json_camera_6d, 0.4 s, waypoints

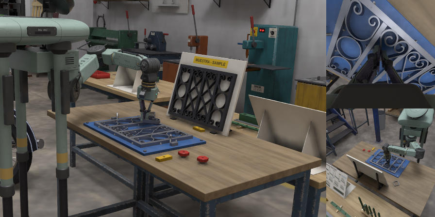R -84 41 1922, -11 95 29, 95 18 -25, 3. Base. Camera 1359, 4 -98 -22
{"arm": {"position": [-0.084, 0.041, 1.922], "rotation": [0.295, -0.252, 0.922, 0.950, 0.185, -0.254], "gripper": 0.003}, "base": [0.000, 0.000, 0.000]}

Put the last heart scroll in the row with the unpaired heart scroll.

{"arm": {"position": [-0.084, 0.046, 1.923], "rotation": [0.292, -0.251, 0.923, 0.951, 0.178, -0.253], "gripper": 0.000}, "base": [0.000, 0.000, 0.000]}
